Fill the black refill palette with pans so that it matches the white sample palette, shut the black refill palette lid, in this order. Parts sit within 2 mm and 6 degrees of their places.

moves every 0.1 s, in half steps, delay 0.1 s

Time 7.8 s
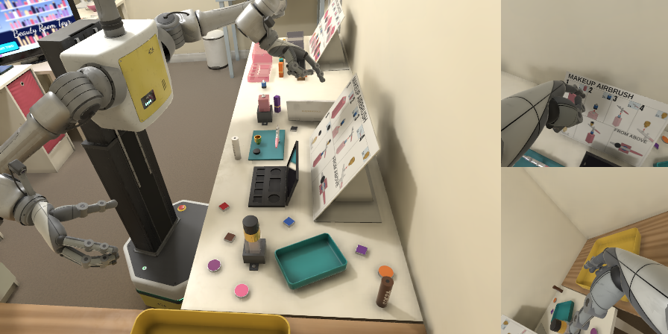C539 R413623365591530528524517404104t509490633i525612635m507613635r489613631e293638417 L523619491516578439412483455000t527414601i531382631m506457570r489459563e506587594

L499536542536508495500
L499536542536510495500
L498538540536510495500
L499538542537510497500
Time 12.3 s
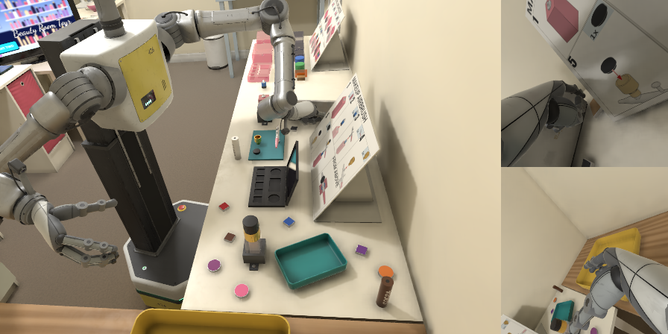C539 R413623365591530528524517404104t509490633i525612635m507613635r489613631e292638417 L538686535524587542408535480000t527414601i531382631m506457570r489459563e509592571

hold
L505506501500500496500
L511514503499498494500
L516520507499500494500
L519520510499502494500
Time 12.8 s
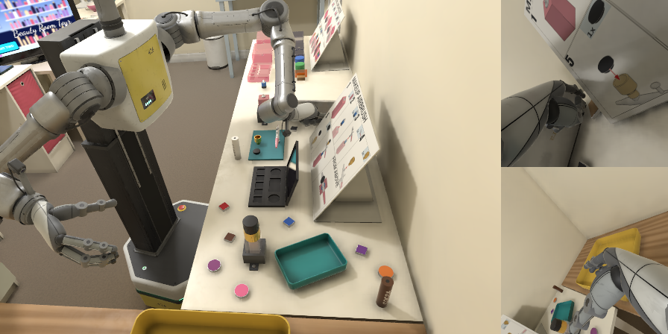C539 R413623365591530528524517404104t509490633i525612635m507613635r489613631e292638417 L539688535526587542410537479000t527414601i531382631m506457570r489459563e509593570

L521520513500502496500
L521520513502502499500
L520518514
L513516511501502502500
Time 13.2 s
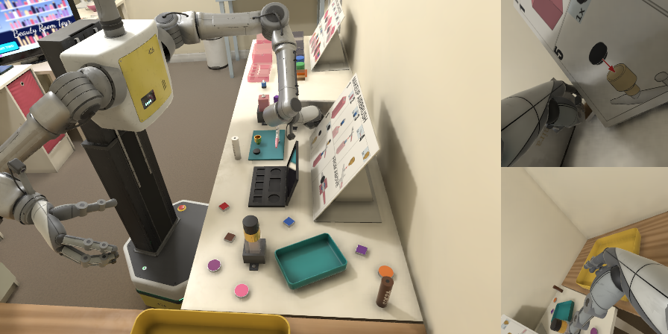C539 R413623365591530528524517404104t509490633i525612635m507613635r489613631e292638417 L544693537528586543410539480000t527414601i531382631m506457570r489459563e509596571

L507514508501500502500
L502510503501500502500
L498506501
L496500500498502501500
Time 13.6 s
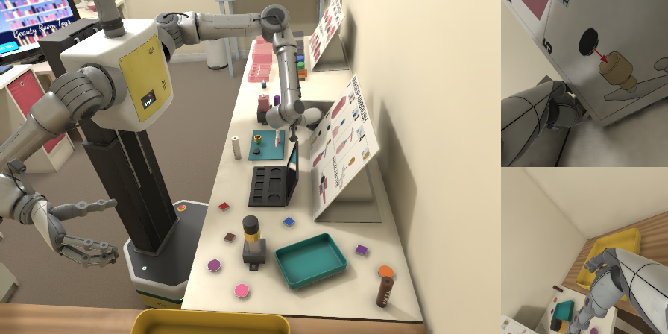C539 R413623365591530528524517404104t509490633i525612635m507613635r489613631e292638417 L546695538527586543409538481000t527414601i531382631m506457570r489459563e509598571

L491500501499502503500
L486498499498504504500
L480496498496504505500
L478494499497504506500
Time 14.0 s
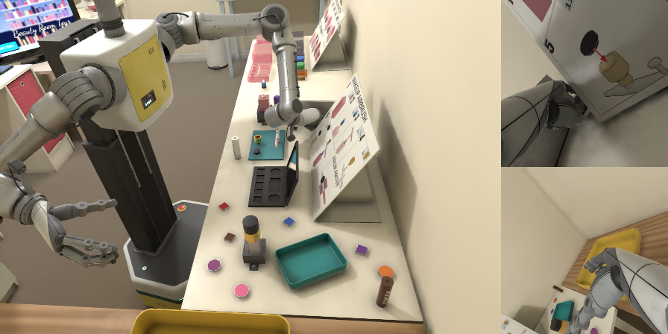C539 R413623365591530528524517404104t509490633i525612635m507613635r489613631e292638417 L543696537526587542408536483000t528413601i531381631m506457570r489459563e509598571

L476494498497504506500
L475494496497504506500
L476494495498502508500
L480496498498502508500
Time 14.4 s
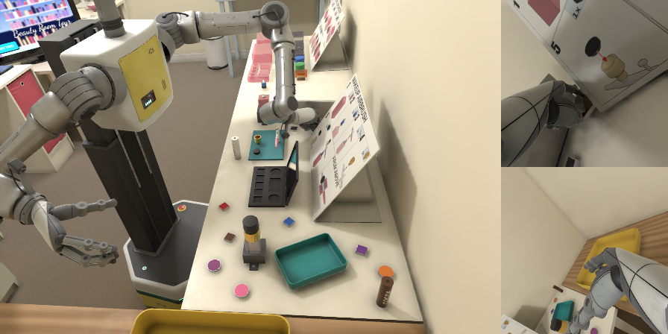C539 R413623365591530528524517404104t509490633i525612635m507613635r489613631e292638417 L539695536523589539406531484000t527414601i531381631m506457570r489459563e509596573

L487498498
hold
L499498503
hold
hold
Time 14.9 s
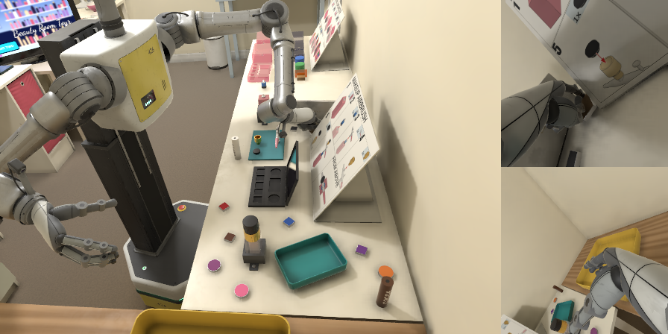C539 R413623365591530528524517404104t509490633i525612635m507613635r489613631e292638417 L536694535521590538405528485000t527414601i531381631m506457570r489459563e509595574

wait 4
L492498502499500503500
L482496501499500505500
L476494502499500505500
L473494502500502507500
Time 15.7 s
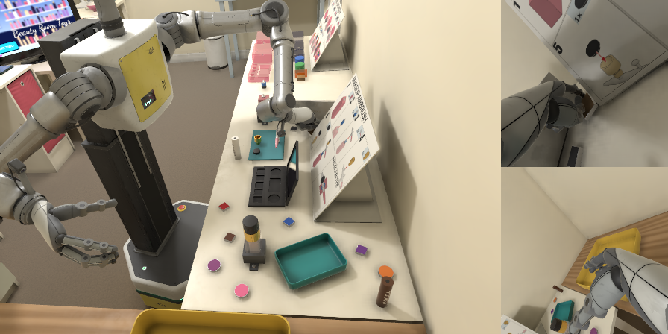C539 R413623365591530528524517404104t509490633i525612635m507613635r489613631e292638417 L534694535519591538405526485000t527414601i531381631m506457570r489459563e509594574

L474494499498502508500
L473494497498500508500
L476496498499500505500
L480496498
